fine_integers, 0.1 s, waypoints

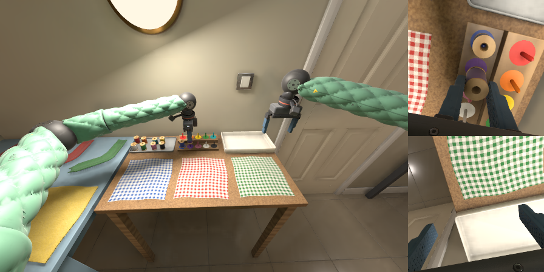R 656 -360 194, 0 0 -100, 0 100 0, 110. L 775 50 81, 0 0 -100, 100 -1 0, 29. Base. Camera 151 -6 533, 81 -3 -58, -4 -100 0
65633,-35965,19414,1,-31394,-19,11000,77477,5013,8064,22354,22070,42,2915,0,0,0

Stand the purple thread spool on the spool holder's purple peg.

65686,-35943,19420,3,-31404,-4,11000,77477,5013,7464,22208,22109,0,2259,-30,54,0
